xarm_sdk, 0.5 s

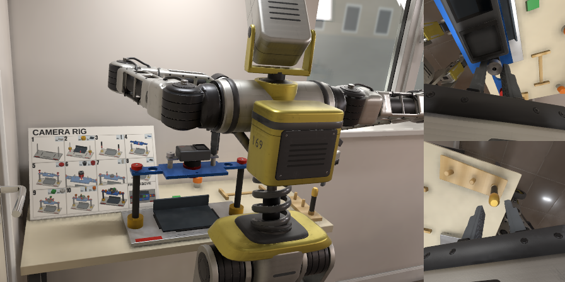R 282 -359 147, 0 0 -100, -87 -50 0, 36. L 335 17 263, 0 0 -100, 86 -50 0, 25. Base. Camera -772 477 668, 88 -36 -30, -35 -93 8
right.set_servo_cartesian([282.1, -359.5, 147.5, -180.0, 0.1, -60.1])
right.set_gripper_position(277)
left.set_servo_cartesian([335.4, 17.4, 262.9, 179.9, 0.0, 59.8])
left.set_gripper_position(194)
base.move(0.0, 0.0, 0.0)

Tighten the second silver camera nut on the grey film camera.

right.set_servo_cartesian([282.3, -359.3, 147.6, -180.0, 0.1, -60.1])
left.set_servo_cartesian([336.0, 17.7, 262.9, 180.1, 0.0, 93.5])
left.set_gripper_position(310)
